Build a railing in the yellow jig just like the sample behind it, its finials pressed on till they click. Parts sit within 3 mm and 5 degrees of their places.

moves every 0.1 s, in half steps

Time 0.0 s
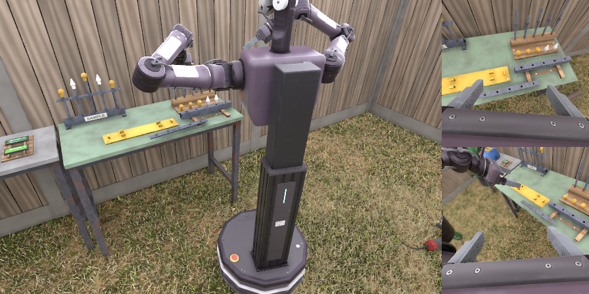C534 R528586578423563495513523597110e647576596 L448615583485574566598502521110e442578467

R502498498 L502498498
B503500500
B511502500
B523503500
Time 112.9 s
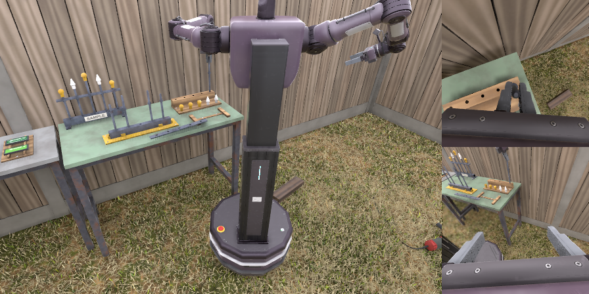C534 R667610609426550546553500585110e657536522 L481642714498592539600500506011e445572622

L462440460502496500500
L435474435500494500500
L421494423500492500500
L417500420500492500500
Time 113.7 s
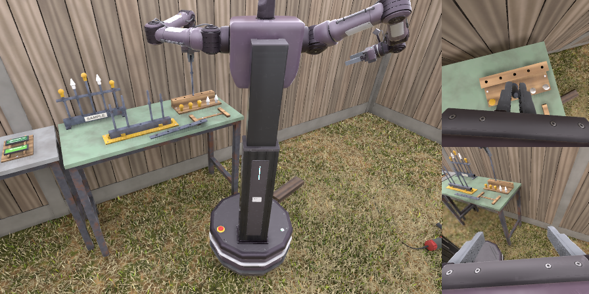C534 R667610608426549546553500585110e658536523 L451632685493592539598500518011e422571592

L421500421500484500500
L419500422500482500500
L419498424500478500500
L419498422500476500500
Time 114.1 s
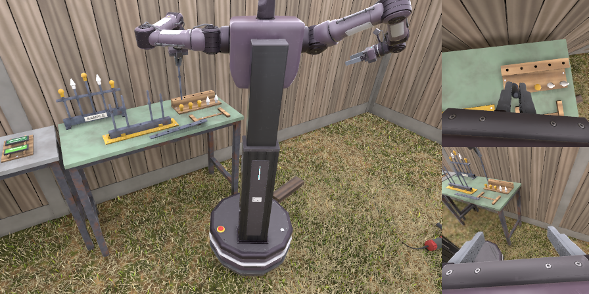C534 R666610608426549546553500585110e658536523 L435633670488592539595499530011e416572573

L419498422498474500500
L419498422498470500500
L419498422500468500500
L419498421500466500500
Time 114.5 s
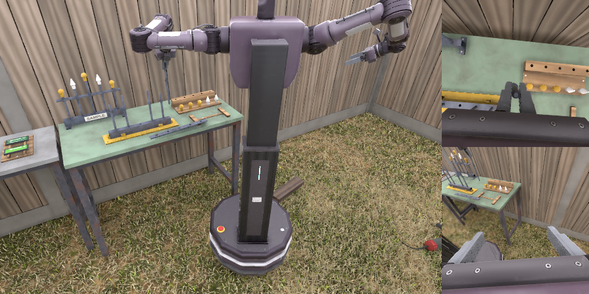C534 R666610608426550546553500585110e658536523 L415633651480592534585499552011e415571555

L421498421500466500500
L424500419500466500500e514478439
L429502414500464502500e518460440
L433502409500464502500e521456441
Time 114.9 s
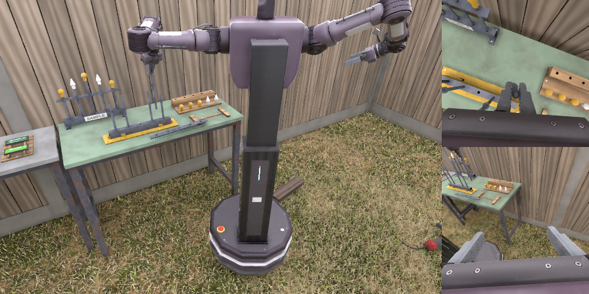C534 R666610608426550546553500585110e658537523 L399633635473592528571499571011e418566541

L440502406500464500500e525456441
L446506403500464500500
L457510400498464502500
L466512406498466500500
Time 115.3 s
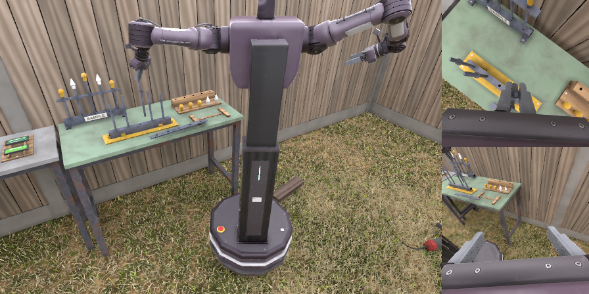C534 R666610608426550546553500585110e658536523 L386635614465592520548499588011e424559528

L478510424500474500500
L486506447500484500500
L494502475500492500500
hold
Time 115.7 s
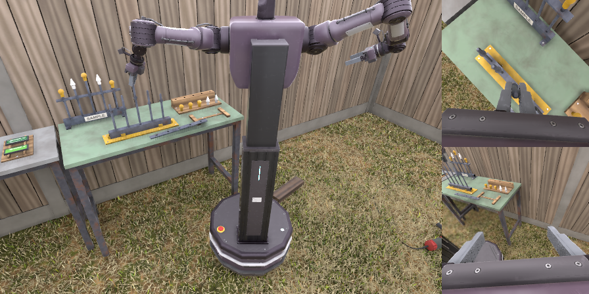C534 R666609608426550546553500585110e658536523 L381637599463592513532500595011e428557522

hold
hold
hold
L503496496
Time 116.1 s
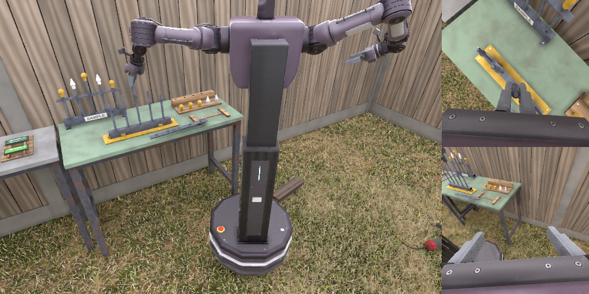C534 R666610608426550546553500585110e658536523 L381637600463592513532500595011e428557522

hold
L502496498
hold
hold
